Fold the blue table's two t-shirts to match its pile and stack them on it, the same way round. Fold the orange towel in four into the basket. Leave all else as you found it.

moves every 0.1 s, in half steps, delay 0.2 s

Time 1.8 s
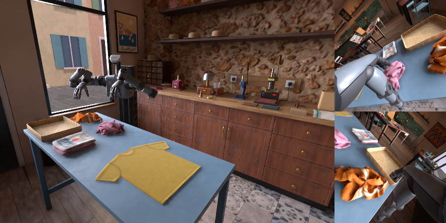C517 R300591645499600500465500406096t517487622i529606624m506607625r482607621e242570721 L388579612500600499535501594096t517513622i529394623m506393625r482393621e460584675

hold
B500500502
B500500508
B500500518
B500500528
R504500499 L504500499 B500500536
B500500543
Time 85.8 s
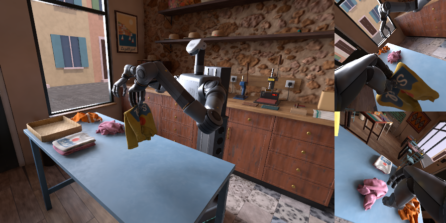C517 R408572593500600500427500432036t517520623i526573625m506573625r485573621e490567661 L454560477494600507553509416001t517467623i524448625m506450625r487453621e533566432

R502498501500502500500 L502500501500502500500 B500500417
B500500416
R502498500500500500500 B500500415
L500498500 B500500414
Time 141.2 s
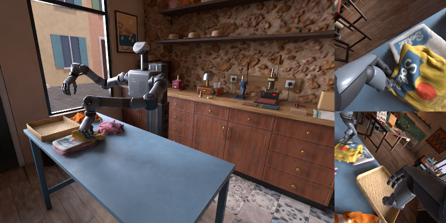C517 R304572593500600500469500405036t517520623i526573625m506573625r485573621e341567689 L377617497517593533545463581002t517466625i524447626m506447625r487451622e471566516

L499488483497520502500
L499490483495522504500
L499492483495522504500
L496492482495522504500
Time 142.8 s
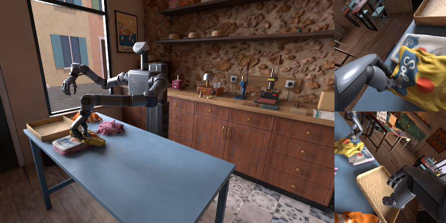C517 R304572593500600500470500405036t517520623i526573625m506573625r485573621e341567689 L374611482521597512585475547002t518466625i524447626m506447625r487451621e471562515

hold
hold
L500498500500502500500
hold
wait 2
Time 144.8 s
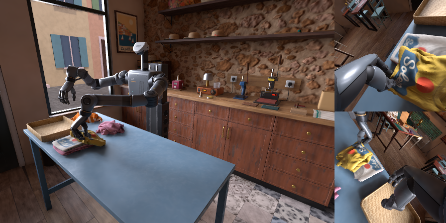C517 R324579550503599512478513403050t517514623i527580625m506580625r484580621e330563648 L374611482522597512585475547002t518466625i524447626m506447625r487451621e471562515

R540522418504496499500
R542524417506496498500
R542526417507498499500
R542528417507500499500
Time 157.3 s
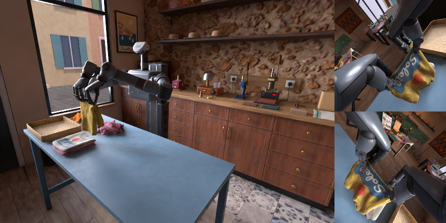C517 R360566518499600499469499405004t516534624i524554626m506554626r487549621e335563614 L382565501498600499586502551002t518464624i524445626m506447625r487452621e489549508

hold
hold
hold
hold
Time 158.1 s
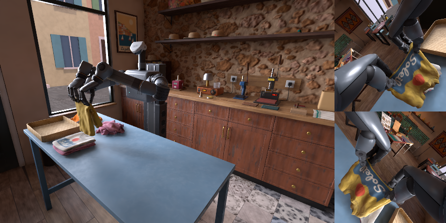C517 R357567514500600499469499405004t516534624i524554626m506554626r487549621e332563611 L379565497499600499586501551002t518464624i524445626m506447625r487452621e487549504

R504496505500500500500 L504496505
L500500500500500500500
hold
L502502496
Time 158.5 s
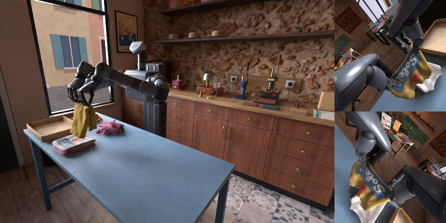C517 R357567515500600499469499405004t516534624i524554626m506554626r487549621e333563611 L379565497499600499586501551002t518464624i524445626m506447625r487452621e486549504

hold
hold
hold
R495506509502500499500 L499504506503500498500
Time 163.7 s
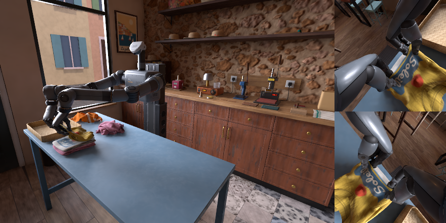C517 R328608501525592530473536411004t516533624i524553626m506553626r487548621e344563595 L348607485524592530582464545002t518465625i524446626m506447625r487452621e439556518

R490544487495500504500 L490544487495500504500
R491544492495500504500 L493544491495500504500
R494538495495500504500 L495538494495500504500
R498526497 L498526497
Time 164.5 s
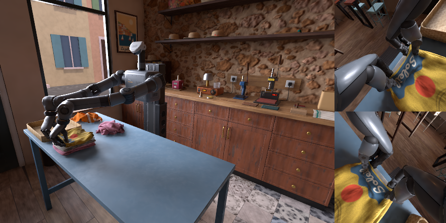C517 R325622497521594526472532409004t516533624i524553626m506553626r487548621e349566592 L345621480521594526583469547002t518465625i524446626m506447625r487452621e432559524

hold
hold
hold
hold
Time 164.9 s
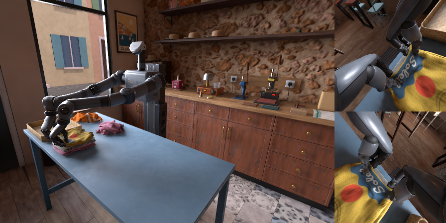C517 R325622497521594526472532409004t516533624i524553626m506553626r487548621e349566592 L345621480521594526583469547002t518465625i524446626m506447625r487452621e433560524

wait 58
R499500498498500501500t506538482i498476489 L500500500498500501500i498526488
R499500498497500502500t504528488i499485493m500493495r500504500 L499500498497500502500t502473488i499516493m500505496r500495500
R499500498495500504500t502507497i500502499m500506499r499513501 L498500497495500504500t500494496i500499498m500493498r499490500
R498498497495500504500t501492499i501514500m500512499r498517500 L496500498495500504500t499509499i501487499m500488499r498478502
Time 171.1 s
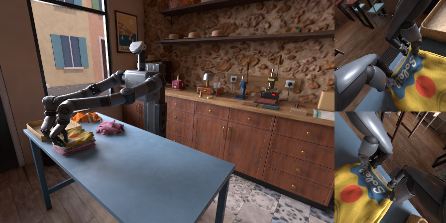C517 R324622497520595525472530409004t516534624i524554626m506554626r487551621e349566592 L345621480520595525583471547003t518465624i524445626m506446625r487449621e434560523

R496498495495500504500t501490500i501515499m500513499 L496500498495500504500t499512500m500486500r499484500e515500491
R498498494494500505500t500488500i501514498m500512499r499508499 L496500498494500505500t499514500i501487498m500488500r499490499
R501500494494500505500t500494500i501506499m500506500r500505500 L496498498495500506500t499507500i501493499m500495500
R499500496494500505500t500499500i500501500m500501500 L496498498495500506500t500501500i500498500
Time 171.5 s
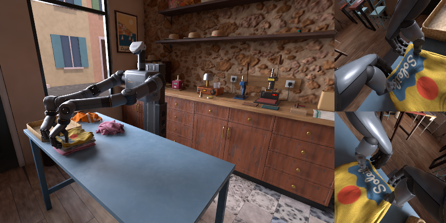C517 R324622496517596521471525408029t517524623i526570624m506569624r486566621e347568594 L344621480516596520584475549029t517476623i526431624m506430624r486432621e437561521

R498500497494500505500 L496500498494500505500
R498498497495500504500i500498500r500501500 L498500497495500504500t500494500i500499500m500499500r500502500
R499498496495500504500i500499500 L498500497495500504500t501491499i500501500m500501500r500503500
R499498496495500504500e493498508 L498498497495500504500t501491499i500502500
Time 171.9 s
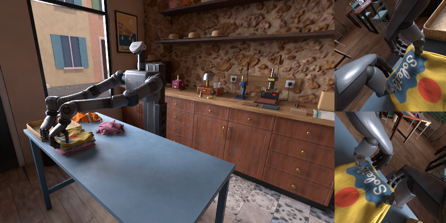C517 R323622495514598517470520407029t517524624i526569625m506569624r485569621e346570596 L343621479513598517585480550027t517474623i526430624m506430624r486432621e439562520

R496490495494500505500 L496488495494500505500t500495499
R494474495491500507500 L497474492491500507500m500501500r500502500
R492452503489500509500 L504454495489500509500t500501500m500501500r500502500
R495434514487500510500 L513436497487500510500t500508501i500499500m500499500r500496500
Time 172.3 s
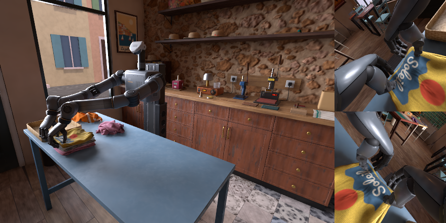C517 R322620493510599512470515406028t517524624i526569625m506569624r485569621e344570598 L342619477509599512585486550019t517467622i525432625m506431624r486434621e442562518

R492430526487502510500 L527430499490500510500
R491434537491502507500 L537432502492498509500
R489438544495504504500 L546440500494496505500r500499500
R487446551497504502500 L553446497497496502500e562482475
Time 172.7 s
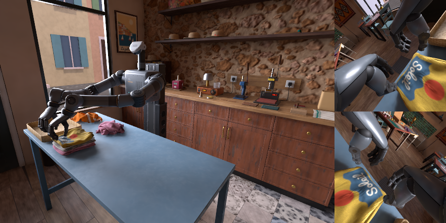C517 R320605498503600503468504405028t517524624i526569625m506569624r485569621e337570608 L347604477502600504586497552027t517474623i526431625m506431624r485431621e455561511

R484454558498504501500 L560456496498496501500
R484460564498506501500 L564460498498496501500
R483468566e474494561 L570466499500496500500
R481474570500504500500 L572474497500496500500
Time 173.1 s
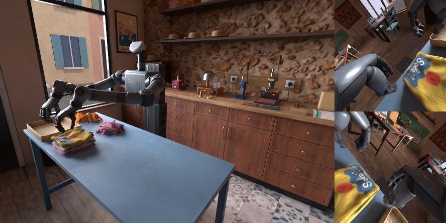C517 R317594512501600501464501407028t517524624i526569625m506569624r485569621e331570620 L362593476500600500584500555028t517475623i526431625m506430624r485431621e469558506

R480478572498504501500 L573480496500496500500
R480486569498504501500 L572486497498496501500
R486492557 L560492499
R489496541500502500500 L542496498500498500500
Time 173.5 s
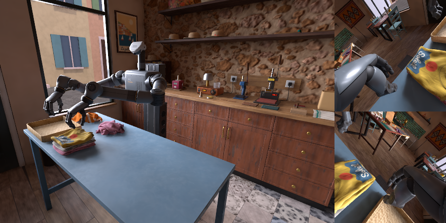C517 R313590526500600499461499408028t517524624i526569625m506569624r485569621e327570635 L376589475499600499582502557028t517475623i526431625m506430624r485431621e485557505

R493498521 L520500497
hold
L500500500
L500500500
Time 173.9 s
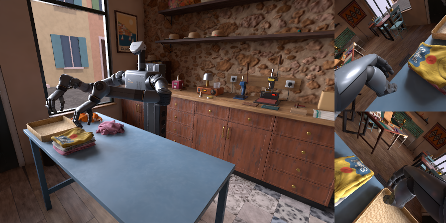C517 R311589531500600499461499408028t517524624i526569625m506569624r485569621e326570640 L381589475498600499581502558028t517475623i526431625m506430624r485431621e491556506

hold
R501500502 B500500496
B499500490
B498500482
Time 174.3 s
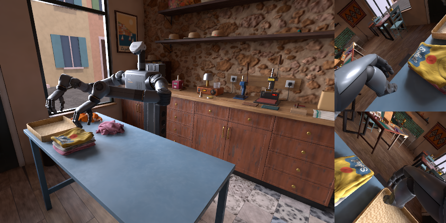C517 R311589532500600499460499408028t517524624i526569625m506569624r485569621e326570640 L381589475498600499582502558028t517475623i526431625m506430624r485431621e491556506

B498500474
R498500504 L498498504 B497500467
B497500461
B496500456
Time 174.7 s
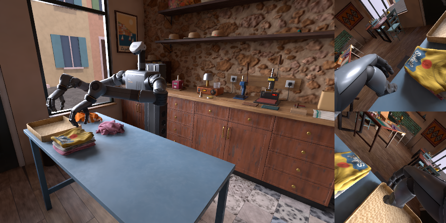C517 R305590543500600499454499411028t517524624i526569625m506569624r485569621e328570650 L371589481498600500585502552028t517475623i526431625m506430624r485431621e482556504

L499500501 B495500450
R500498503 B495500445
R500498503 B495500439
B494500434
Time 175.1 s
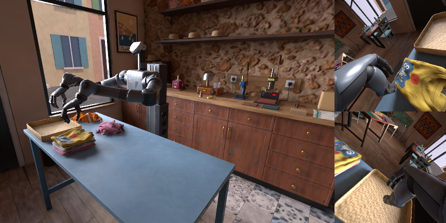C517 R294589571500600499439499420028t517524624i526569625m506569624r485569621e334570670 L348589499498600500593501536028t517475623i526431625m506430624r485431621e465556502

B493500430
R501498503 L501498503 B493500426
B493501423
B493501420
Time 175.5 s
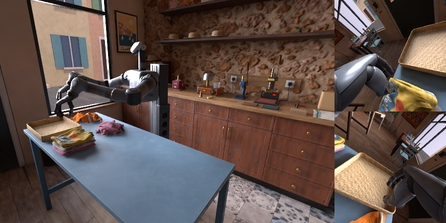C517 R288589608500600499424499435028t517524624i526569625m506569624r485569621e347570695 L325589526498600500599501516028t517475623i526431625m506430624r485431621e440556504

B492501418
L500500500 B492501416
B492501416
B492501416
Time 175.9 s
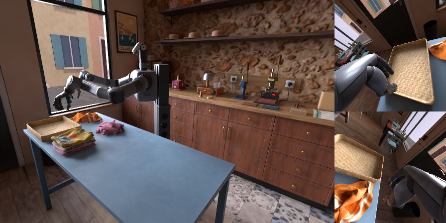C517 R289590646500600499412499453028t517524624i526569625m506569624r485569621e370570721 L308589558499600501600501494028t517475623i526431625m506430624r485431621e412556513

B492501416
B493501417
B493501419
B493501422
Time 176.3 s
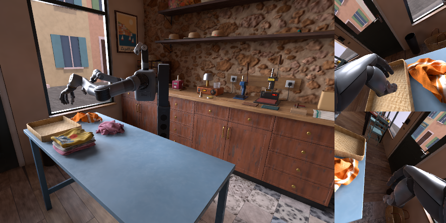C517 R302589689499600499403499477028t517524624i526569625m506569624r485569621e398570741 L298589599499600501595501469028t517475623i526431625m506430624r485431621e387556529

B493501425
B493501429
B494501433
B494501437
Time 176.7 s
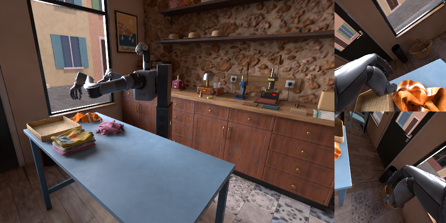C517 R325590727499600500400499503028t517524624i526569625m506569624r485569621e428570752 L298589642499600501584501446028t517475623i526431625m506430624r485431621e368556548

R499500498 L499500498 B495501442
R499500498 B495501448
B496500454
B496500459
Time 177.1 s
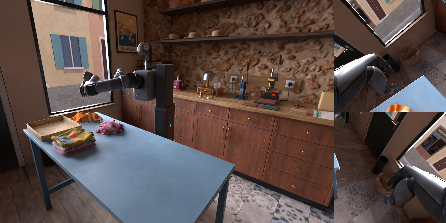C517 R345590749499600500402499520028t517524624i526569625m506569624r485569621e452570756 L304589670499600501573501432028t517475623i526431625m506430624r485431621e357556566

B497500465
R499500498 L499500498 B498500472
B499500479
R496500498 L498500497 B499500486
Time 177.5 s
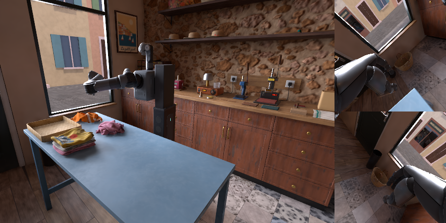C517 R359590760499600500405499530028t517524624i526569625m506569624r485569621e467570756 L310589685499600501566501425028t517475623i526431625m506430624r485431621e352556578

B499500493
B497500498
L501500497 B489500500
B479500501
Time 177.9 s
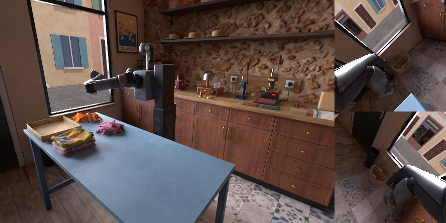C517 R362590762499600500405499532028t517524624i526569625m506569624r485569621e471570756 L311589687499600501564501424028t517475623i526431625m506430624r485431621e351556581

B468500501
B459500502
B451500502
B444500502
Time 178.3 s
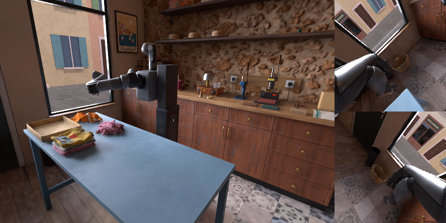C517 R375590753499600500405499532028t517524624i526569625m506569624r485569621e482570748 L324589679500600501564501423028t517475623i526431625m506430624r485431621e362556574

B439500502
B436500502
B434500501
B433500500
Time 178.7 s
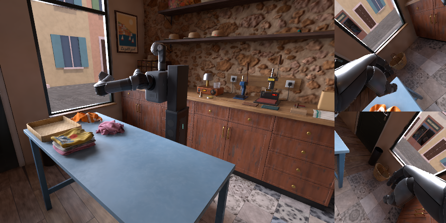C517 R394590740499600500405499532028t517524624i526569625m506569624r485569621e504570734 L344589666499600501565501424028t517475623i526431625m506430624r485431621e384556559

B435500500
B439500500
B445500500
B452500500
